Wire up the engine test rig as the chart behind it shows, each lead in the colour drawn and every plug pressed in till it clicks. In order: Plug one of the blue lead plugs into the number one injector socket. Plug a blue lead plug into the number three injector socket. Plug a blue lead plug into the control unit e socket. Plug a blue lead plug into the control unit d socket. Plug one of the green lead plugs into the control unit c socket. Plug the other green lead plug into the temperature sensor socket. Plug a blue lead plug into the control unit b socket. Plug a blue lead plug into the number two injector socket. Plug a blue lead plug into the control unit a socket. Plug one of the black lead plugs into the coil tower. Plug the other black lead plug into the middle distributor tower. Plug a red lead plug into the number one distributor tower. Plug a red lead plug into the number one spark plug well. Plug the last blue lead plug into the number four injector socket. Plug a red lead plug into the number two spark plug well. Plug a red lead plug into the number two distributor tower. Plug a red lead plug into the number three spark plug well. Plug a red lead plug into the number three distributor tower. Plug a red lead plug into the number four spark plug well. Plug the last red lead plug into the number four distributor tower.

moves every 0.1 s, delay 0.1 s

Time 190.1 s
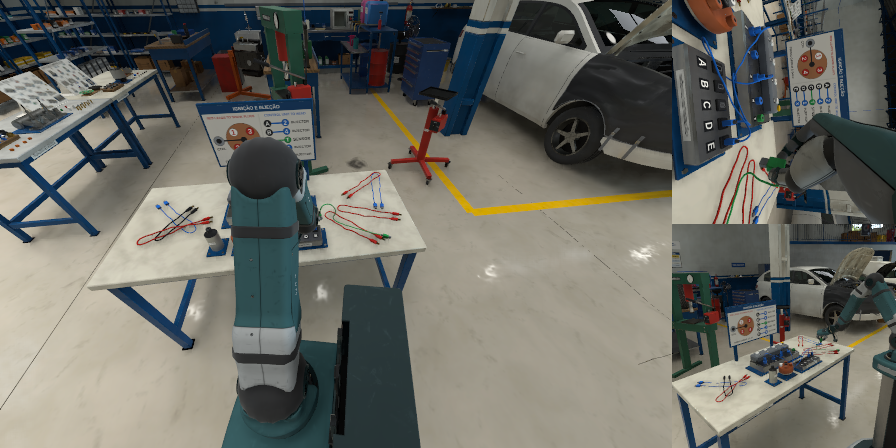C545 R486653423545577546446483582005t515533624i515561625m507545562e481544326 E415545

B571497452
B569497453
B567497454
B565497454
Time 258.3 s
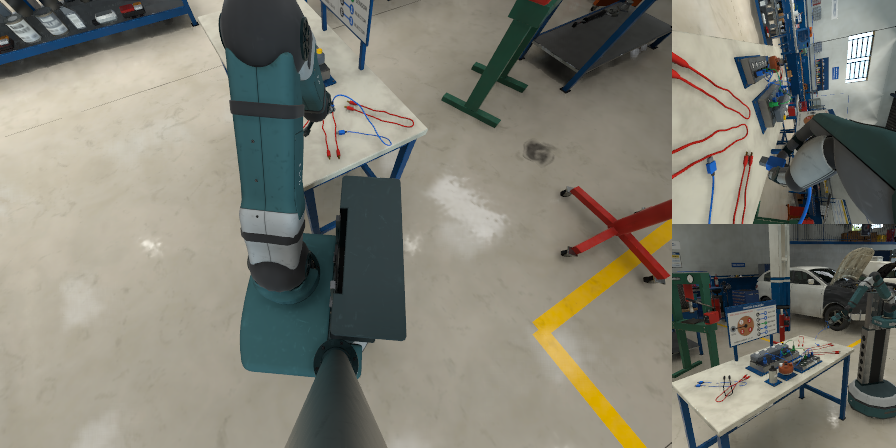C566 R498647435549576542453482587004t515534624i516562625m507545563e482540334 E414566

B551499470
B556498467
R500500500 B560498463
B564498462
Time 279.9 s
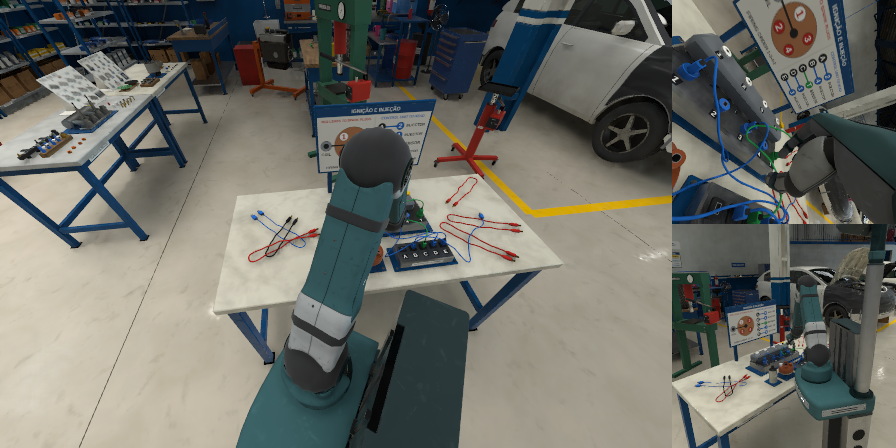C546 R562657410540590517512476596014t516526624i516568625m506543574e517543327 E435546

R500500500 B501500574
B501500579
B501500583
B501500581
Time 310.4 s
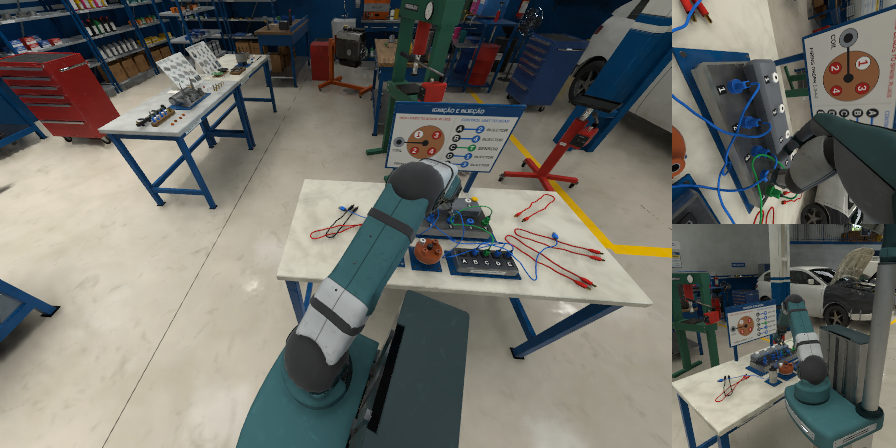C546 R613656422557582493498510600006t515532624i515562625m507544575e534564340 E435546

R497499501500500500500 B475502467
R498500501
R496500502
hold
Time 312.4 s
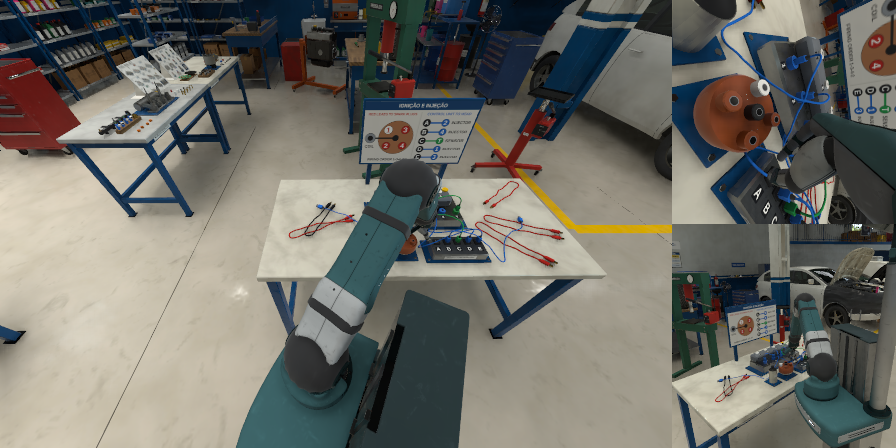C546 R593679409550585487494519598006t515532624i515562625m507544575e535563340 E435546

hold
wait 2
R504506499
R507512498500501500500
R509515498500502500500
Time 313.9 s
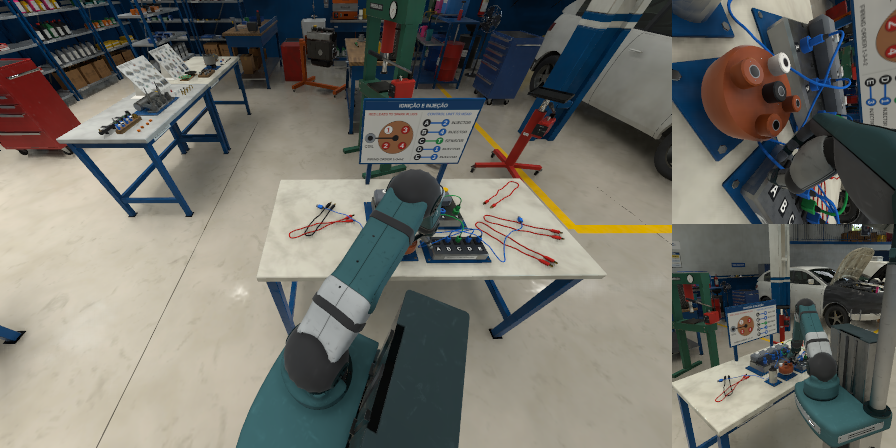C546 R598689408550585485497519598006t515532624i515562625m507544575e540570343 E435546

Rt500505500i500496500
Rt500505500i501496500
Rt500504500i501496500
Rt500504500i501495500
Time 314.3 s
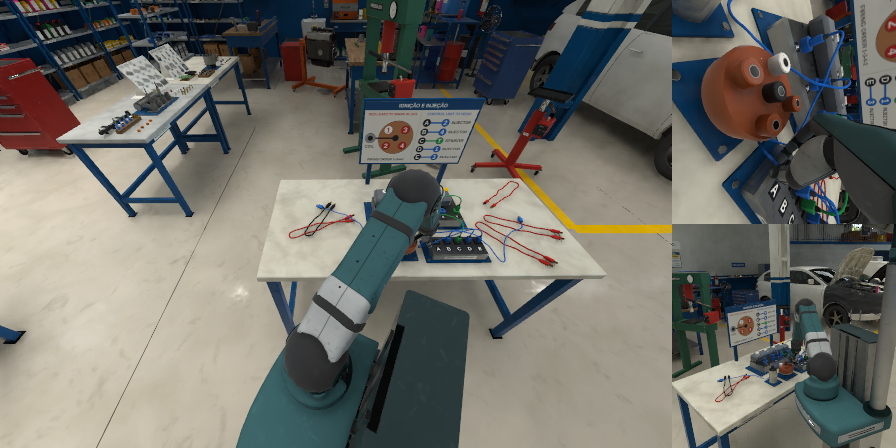C546 R598688408550585485497519598000t515538624i516557625m507544575e540570343 E435546

Rt500505500i500495500
Rt500506500i501494500
Rt500507499i501493498
Rt500508499i501492498
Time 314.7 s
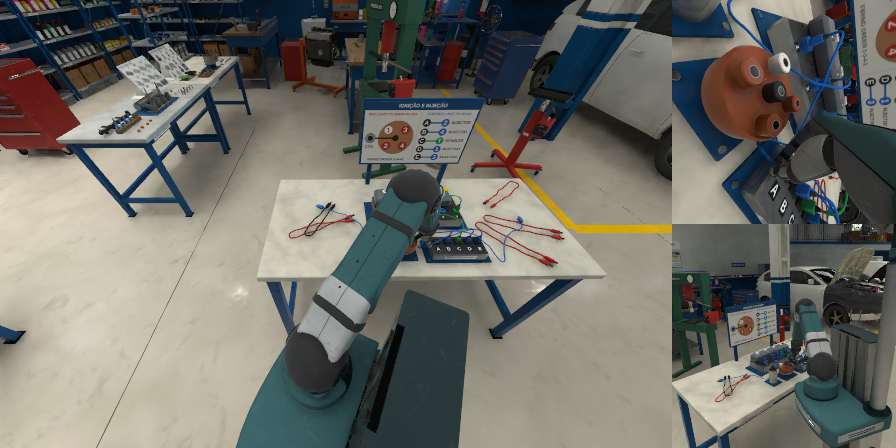C546 R598688408550585485497519598000t515539626i516554626m507544575e540570343 E435546

Rt500508497m500500499
Rt501513495i502489496m500500497
Rt501518494i503484494
Rm500500497
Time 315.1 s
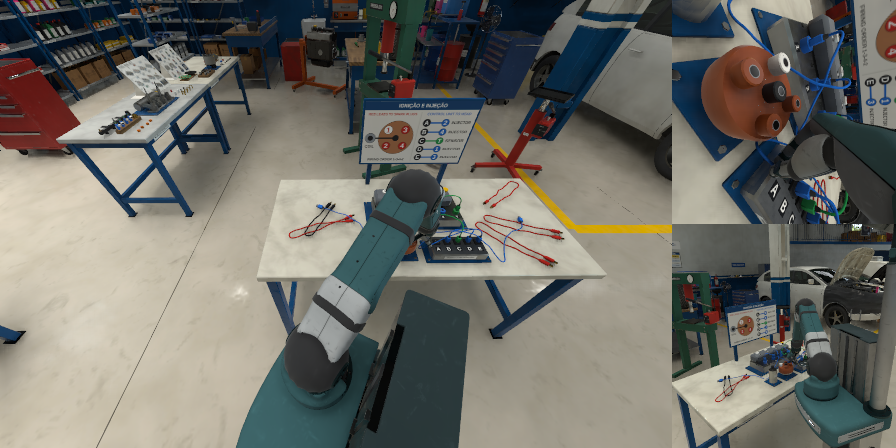C546 R598688408550585485497519598000t515538626i517553626m507544573e540570343 E435546

Rm500500497
Rm500500497
Rm500500497
Rm500500497
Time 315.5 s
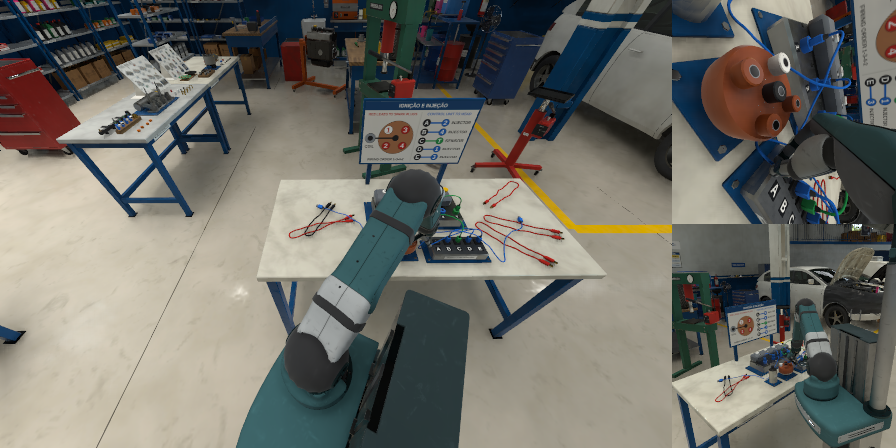C546 R598688408550585485497519598000t516539626i517554626m507544569e540570343 E435546

Rm500500497
Rm500500497
R500500503m500500497
R499500509500499500500
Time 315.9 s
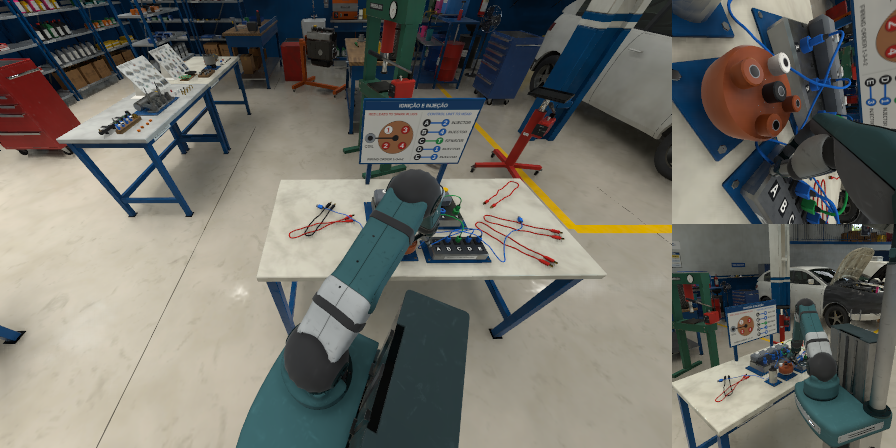C546 R598688409550585485497519598000t516539626i517554626m507544565e540570343 E435546

R498500514m500501498
R498500515500498500500
R498500515500498500500
R499499515
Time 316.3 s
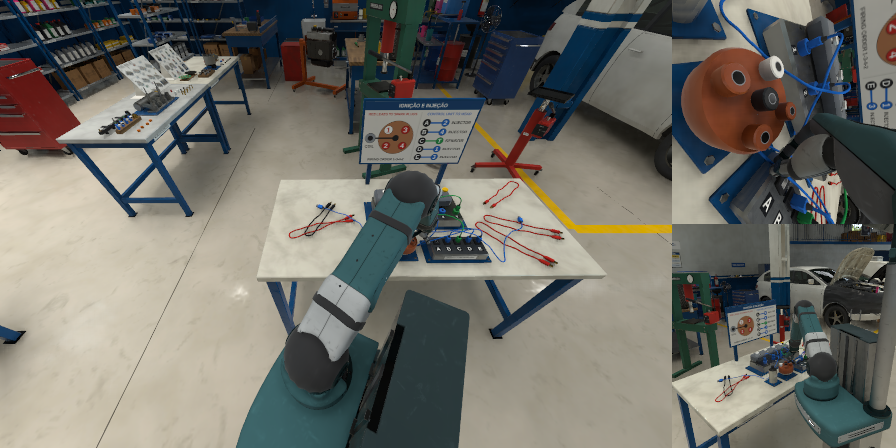C546 R598688414550586486494519598000t516539626i517554626m507545563e539573345 E435546

R499500515500498500500
R498503514
R498505510
R499508503
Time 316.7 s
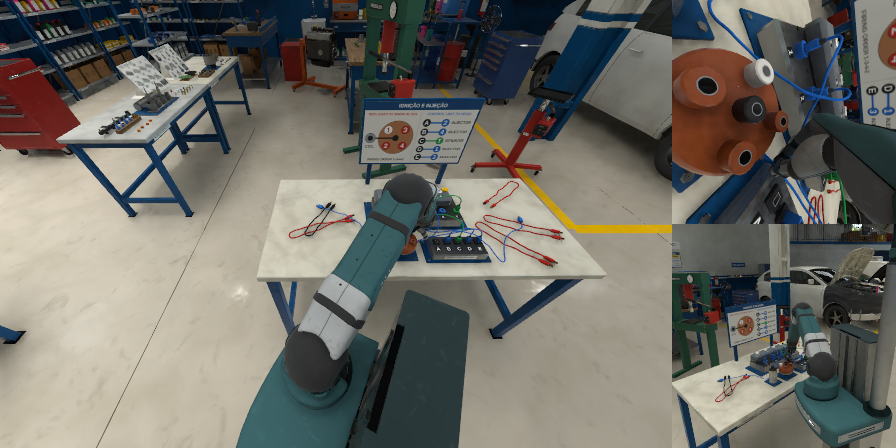C546 R597689419550586487493519598000t516539626i517554626m507545563e539575347 E435546

R500508495
R500505489500501500500
R500502486
R500500485500502500500
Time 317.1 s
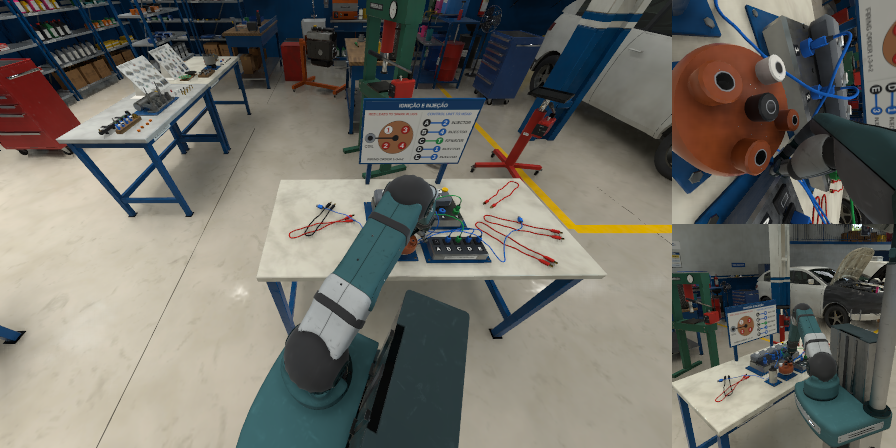C546 R597692416550586486494519598000t516539626i517554626m507545563e539576347 E435546

R501500487
hold
hold
hold
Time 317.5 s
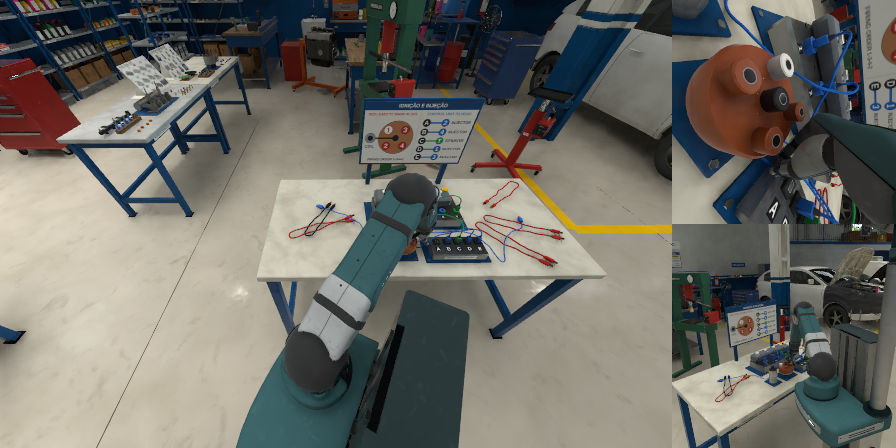C546 R597692413550586486495519598000t516539626i517554626m507545563e540574345 E435546

Rt500515495i501486495m500500501
Rt500503498i500497498m500499505
Rt500491499i499509500m500498508
Rt500487498i499514499m500500506
Rt500485499i499515499m500500506
Rt500492499i499508499m500500504
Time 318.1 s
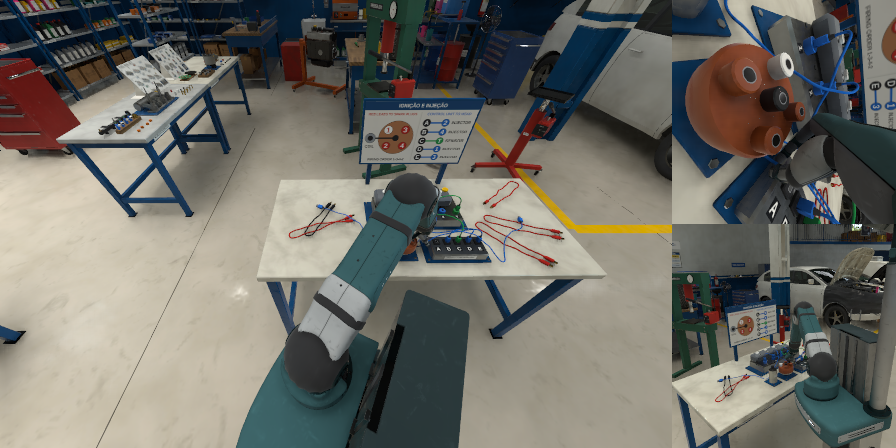C546 R598692413550586486495520598004t515533625i516561626m507543570e540574345 E435546

Rt500497500
Ri500499500
hold
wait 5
R497494501
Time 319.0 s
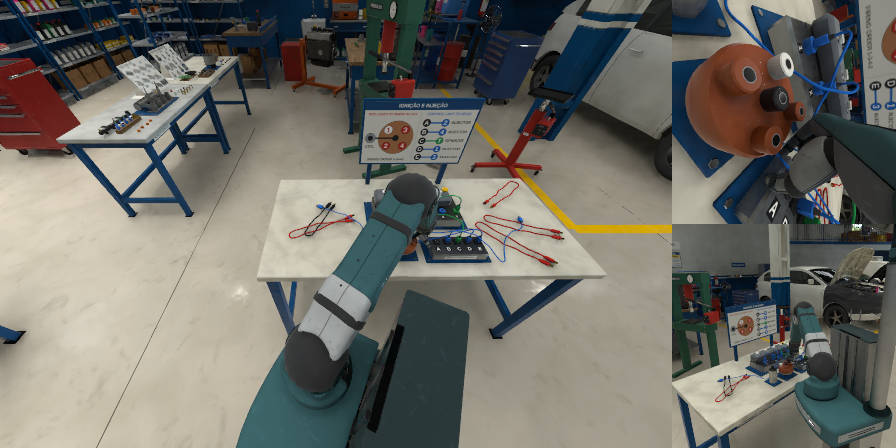C546 R598692413550586486495520598015t515525624i515568625m507543574e540574345 E435546

R491484502500499500500
R487476502500498500500
R487472502500498500500
R489471502500498500500
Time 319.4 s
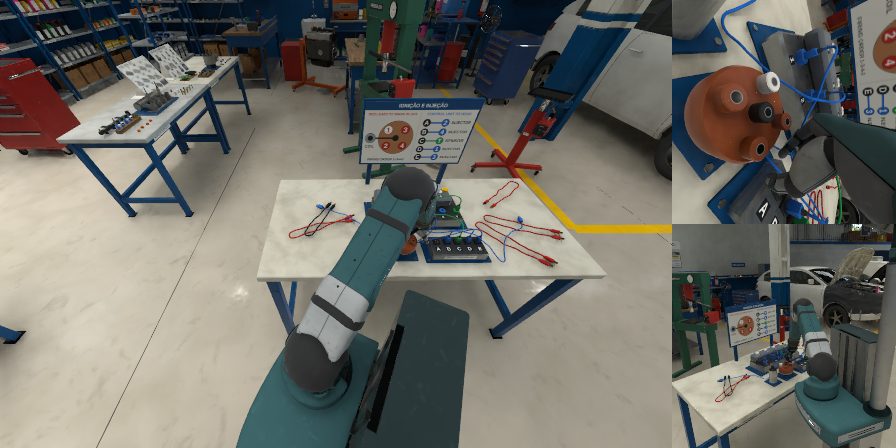C546 R593683414550586487493519598015t515525624i515568625m507543574e536568343 E435546

R491471502
R491472502500499500500
R491471502500498500500
R493477501
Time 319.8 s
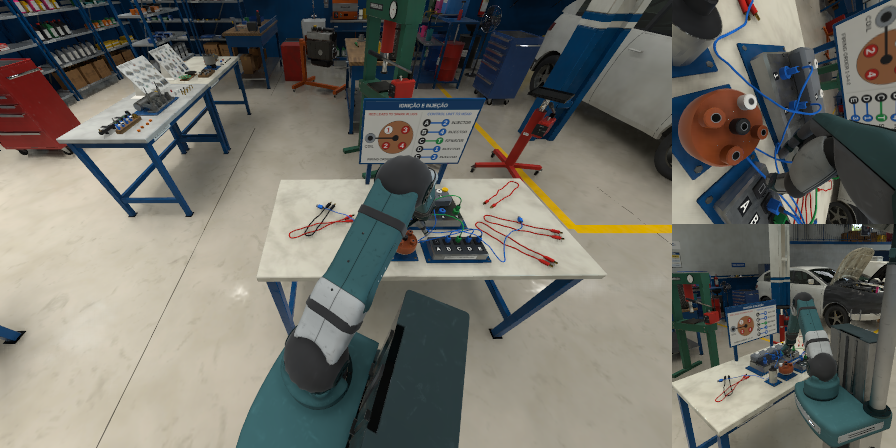C546 R590671415551585488490519598015t515525624i515568625m507543574e531560340 E435546

R496488500
hold
hold
hold
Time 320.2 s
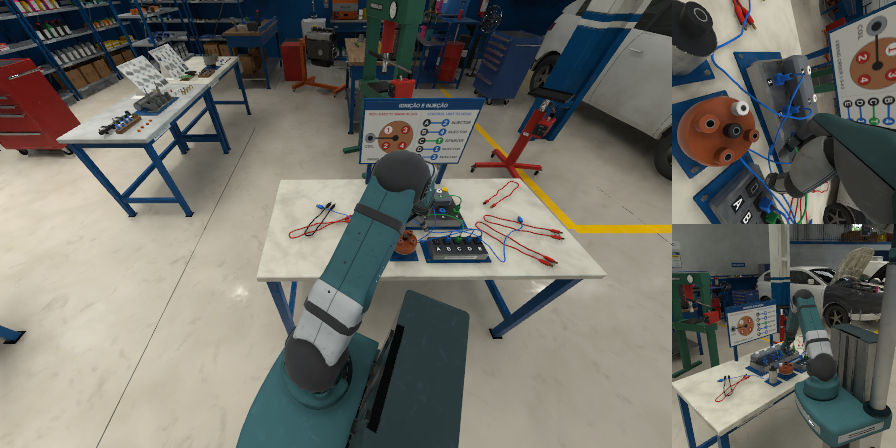C546 R589668415551585488490519598015t515525624i515568625m507543574e530558338 E435546

R477494514505505506500
R453489528509510511500
R439485536511512514500
R439486535511512515500
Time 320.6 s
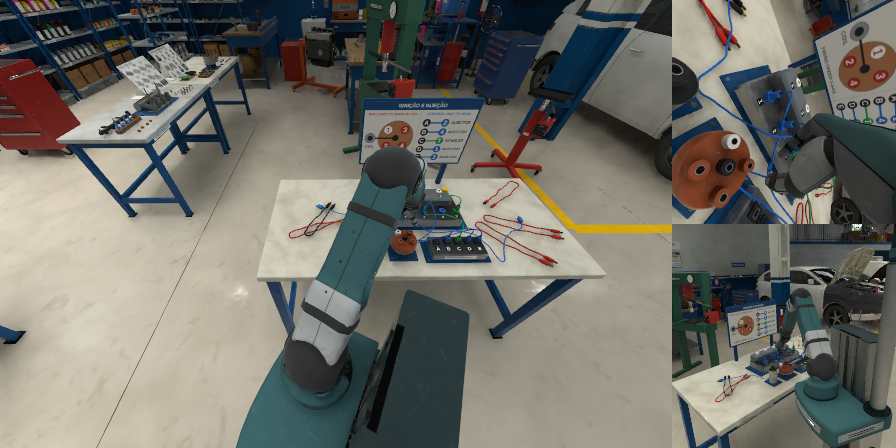C546 R574665424539592493499509600015t515525624i516568625m507543574e524556340 E435546

R440490535511513516500
R439496535510513517500
R439506535509512517500
R440515535509512517500
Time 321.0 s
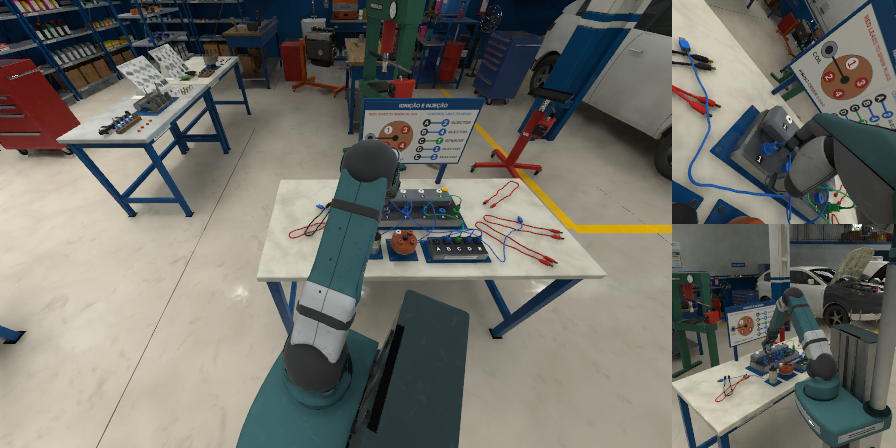C546 R549663438516599501516496599015t515525624i516568625m507543574e516556344 E435546

R441522534508511517500
R440524534508511518500
R440524534507512518500
R442524533507512518500
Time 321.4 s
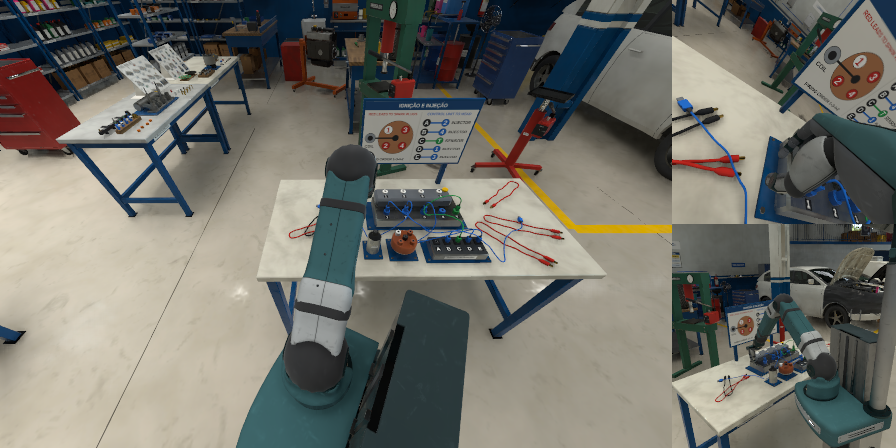C546 R527671451495599510532492595015t515525624i516568625m507543574e510562351 E435546

R443525532506511518500
R445524531506511518500
R452521527505510516500
R461517522504508513500
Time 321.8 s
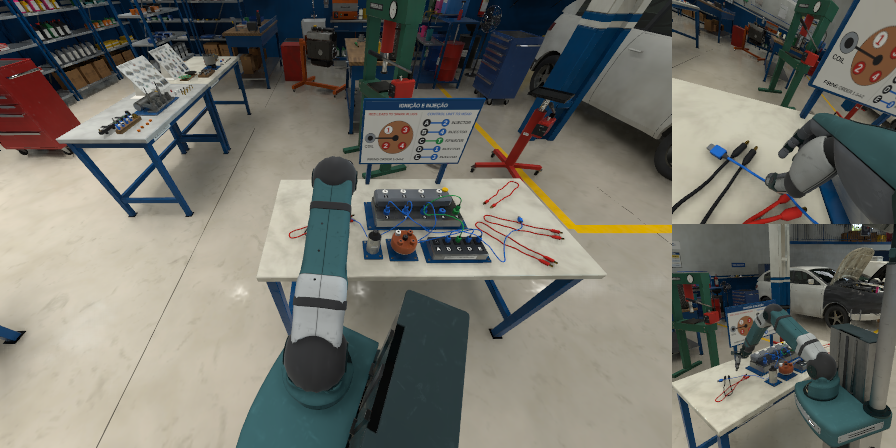C546 R502682465470593521549496587015t515525624i516568625m507543574e501577362 E435546

R471512516502506510500
R479509512502504507500
R489505506501502504500
hold
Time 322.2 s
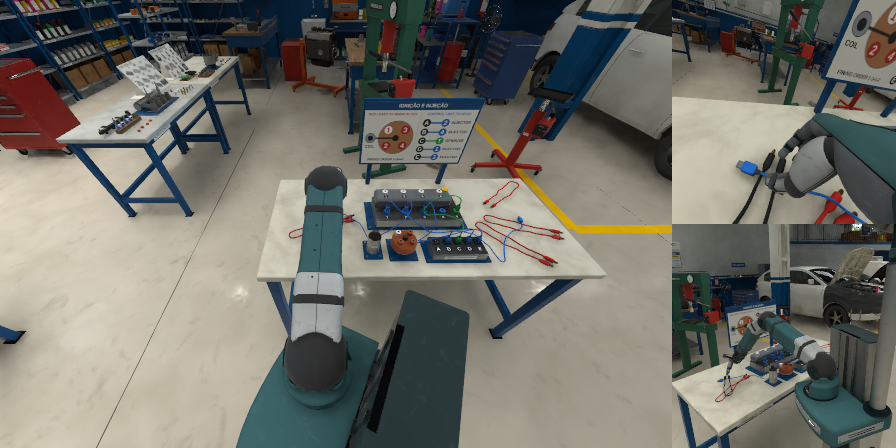C546 R493686471462589525555500584015t515525624i516568625m507543574e497582365 E435546

hold
R500500500
R498502502
R490511509500497499500
R482520517499495498500
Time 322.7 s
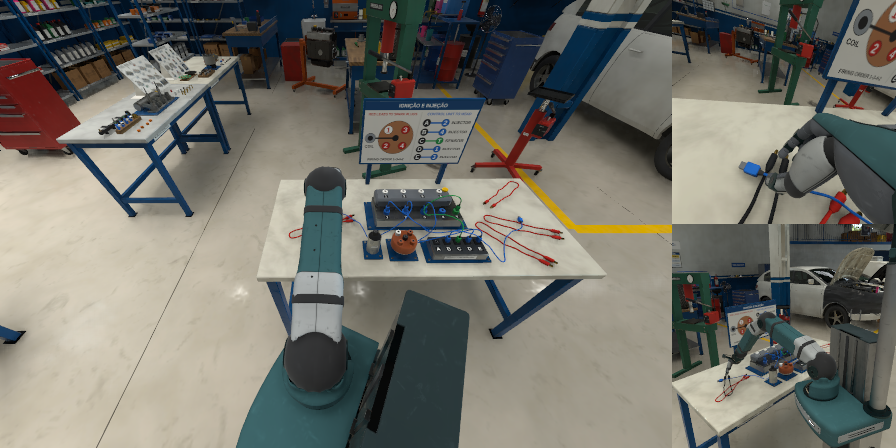C546 R492686472462589525555500584015t515525624i516568625m507543574e496585366 E435546

R482524517499495498500
R488523511499497499500
R494518505
R497514502
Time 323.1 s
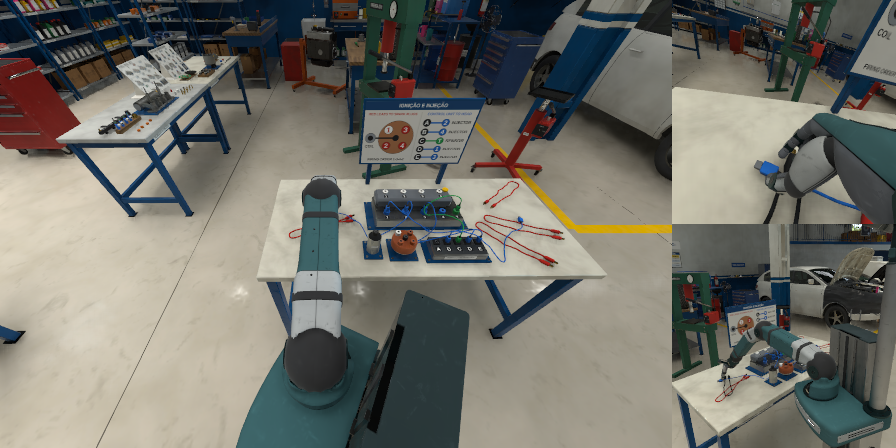C546 R486696477463590521550501587015t515525624i516568625m507543574e494597369 E435546

R499511501
R499509500
R500506500
hold
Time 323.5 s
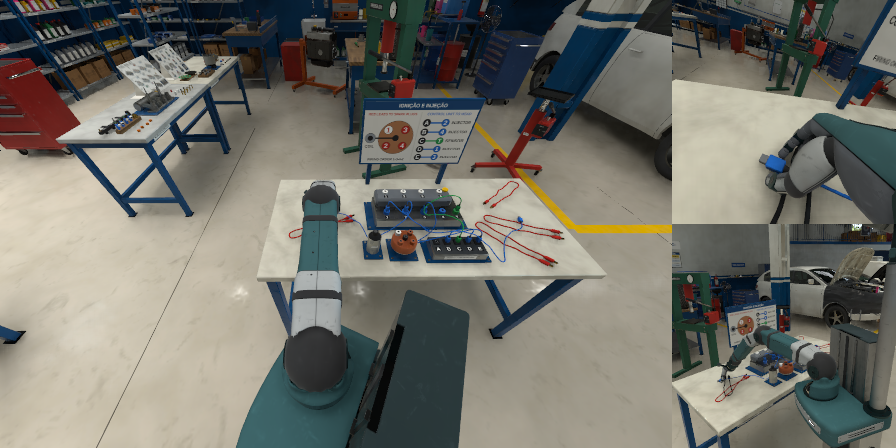C546 R485700478462590521550500587015t515525624i516568625m507543574e494600370 E435546

hold
R500501500t500505500i500497500
hold
R500500500i500497500
R501499500t500505500i500497500
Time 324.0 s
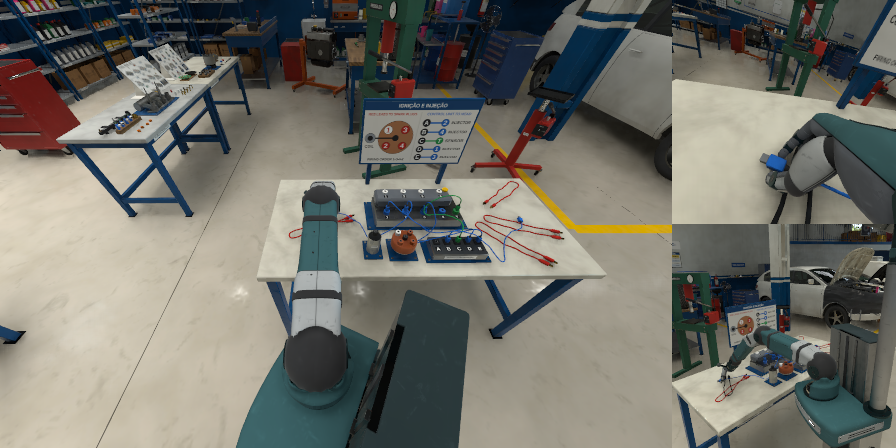C546 R485700478462590521549500587012t516528624i516566625m507543574e493600370 E435546

R501498500i500497500
Rt500504500i500497500
Rt499500500i499500500
R500499500501500500500t500504499i500497499
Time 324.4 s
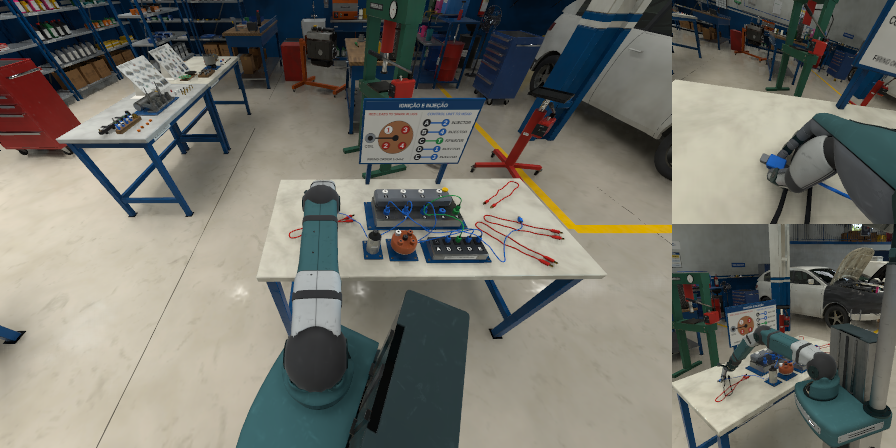C546 R485699477462590521550500587006t516532625i516564625m507543574e494600370 E435546

R501500499503504504500t500508498i501493498m500500497
R501501498505509508500t501510497i502490497
R501503498507511511500m500500497
R501503498509511512500t501509497m500500497
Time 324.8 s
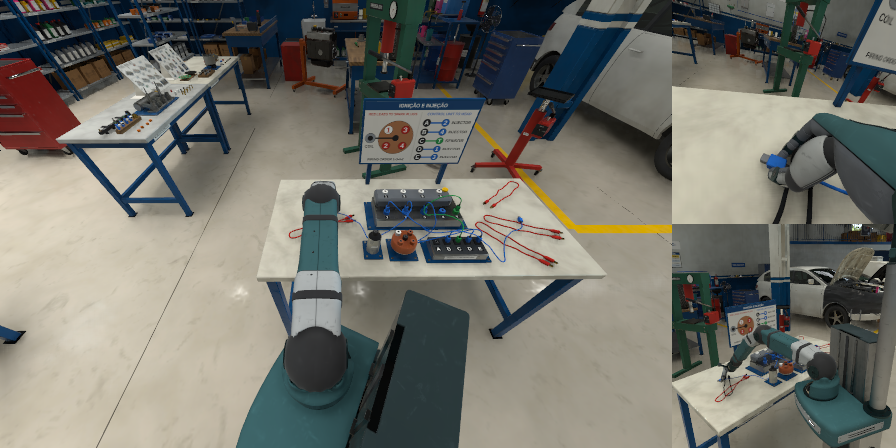C546 R485699477459587527554500584004t515534624i516563625m507544572e494599370 E435546

R501504498509510511500i501490497m500500497
R501503497509509511500m500500497
R501504497510509511500m500500497
R501504498511508512500
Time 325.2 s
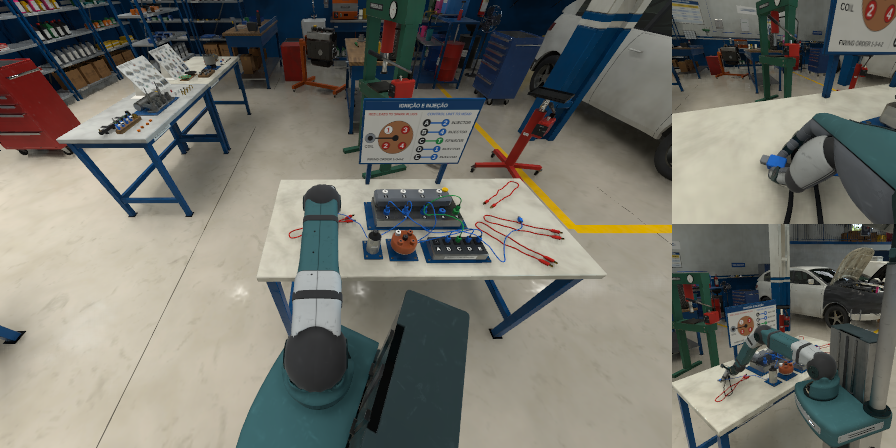C546 R485700477450574545567500574004t516534624i515563625m507544568e494600370 E435546

R500504498512507512500m500500497
R500505498511506511500
R500504498507504507500
Rm500501498
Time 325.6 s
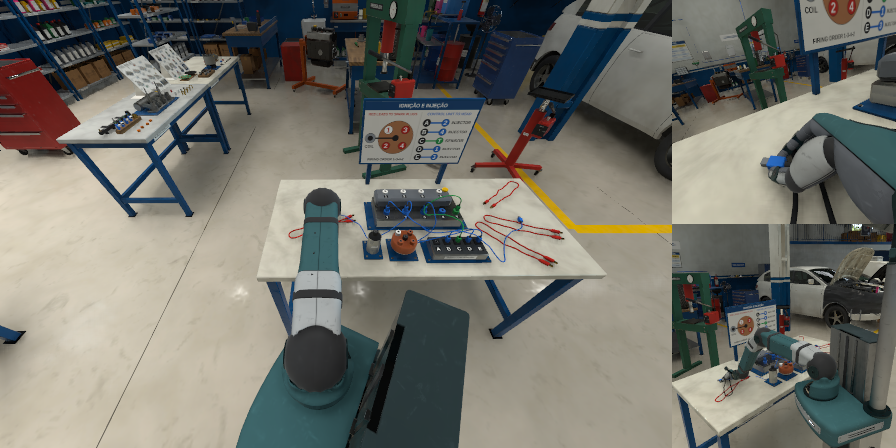C546 R485700477445559559573500568003t516535624i516562625m507544565e494603370 E435546

hold
hold
hold
hold
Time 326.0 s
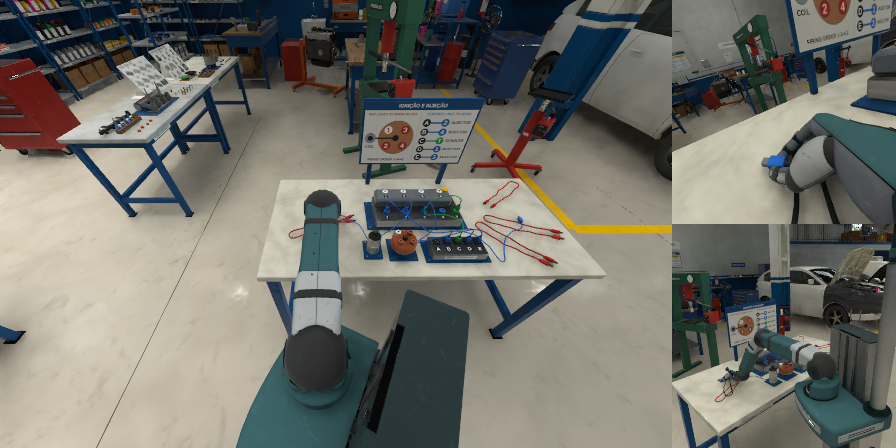C546 R485700477445556562574500567002t516535624i516560624m507545563e494604371 E435546

hold
hold
hold
hold
hold
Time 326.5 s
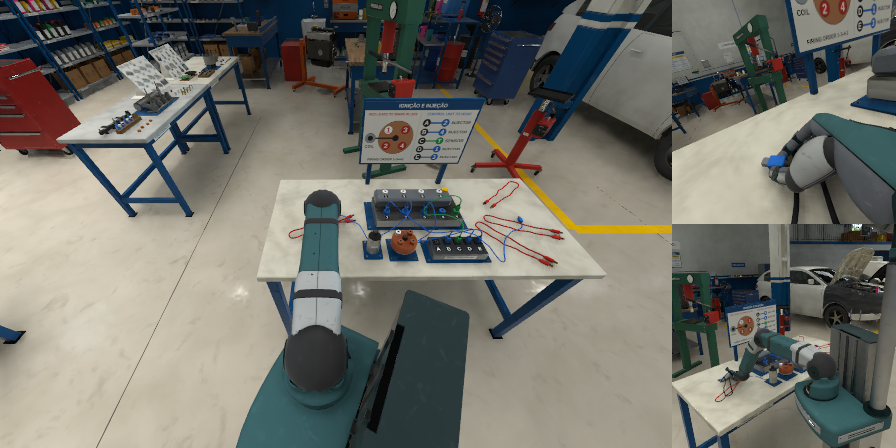C546 R485700477445556562574500567002t516535623i516560624m507545563e494604371 E435546

hold
hold
hold
hold
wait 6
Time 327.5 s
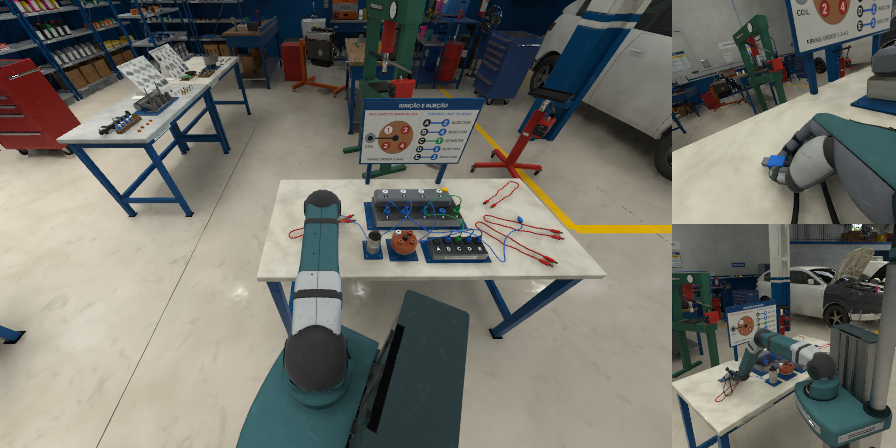C546 R485700477445556562574500567002t516535623i516560624m507545563e494604371 E435546

Rt502514495i502486495m500500501
Rt503523491i504478491
R500501500
R500498500t503523491i502477490m500501500
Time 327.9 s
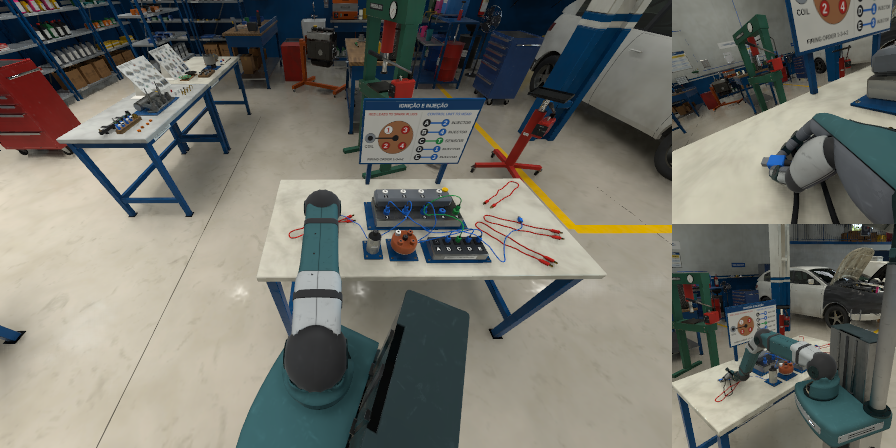C546 R485701477445556562574500567001t516536623i520560625m507545563e494604371 E435546

R500495500i498478490
R499491500t504523490m500500499
R499484500t505522490
R499477500
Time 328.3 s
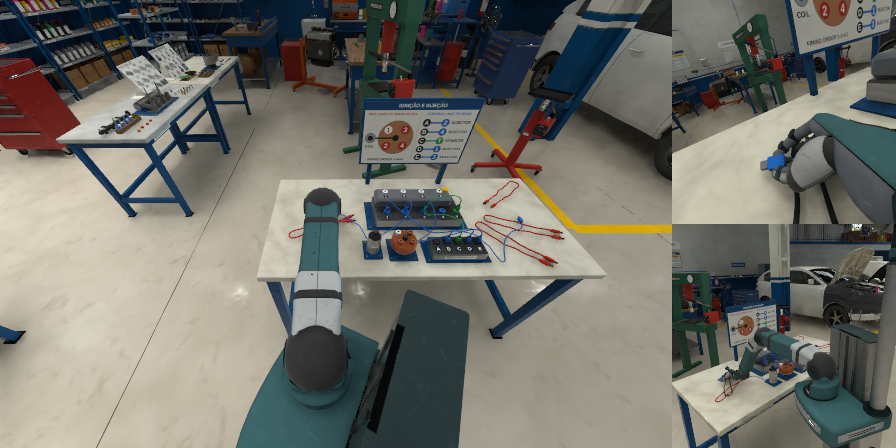C546 R485698477444556561574500567000t511538623i522558625m507545563e494602370 E435546

R500472500
R500471500
R499481500
R499492500
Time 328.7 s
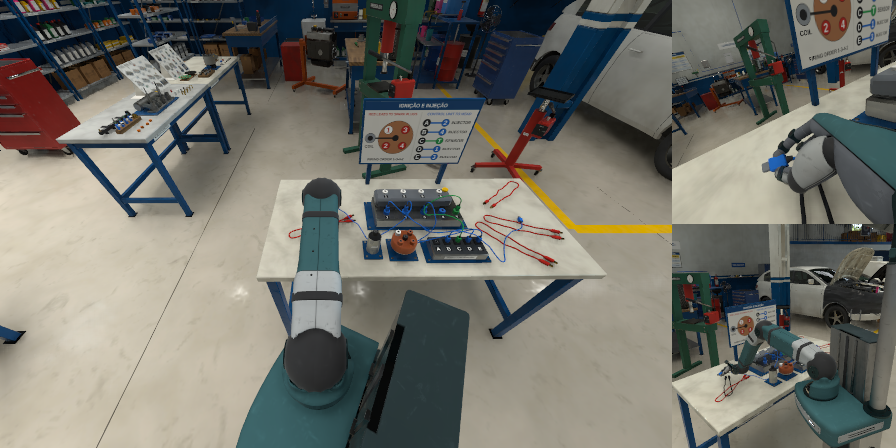C546 R485687477445556562574500567000t508539622i522559625m507545563e494593368 E435546

hold
Rt510522492i498478490
hold
hold
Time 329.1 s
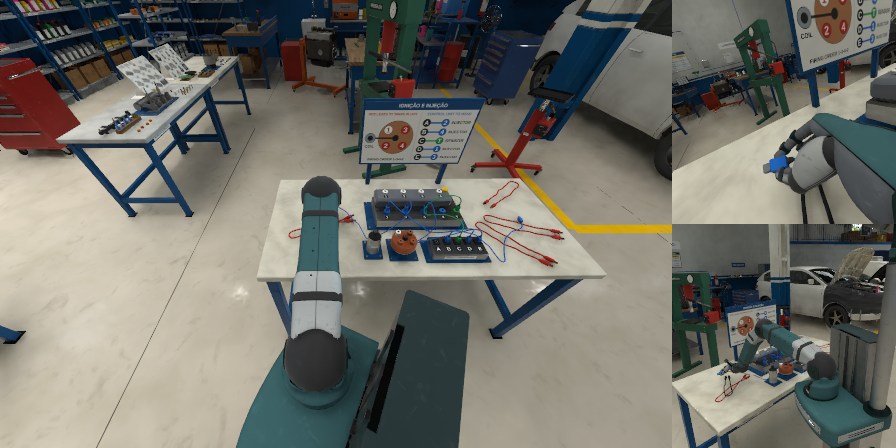C546 R485686477444556561574500567000t506538622i517559625m507545563e494592368 E435546

hold
hold
R500500500t509523491i504478491
Rt509521493i504481493
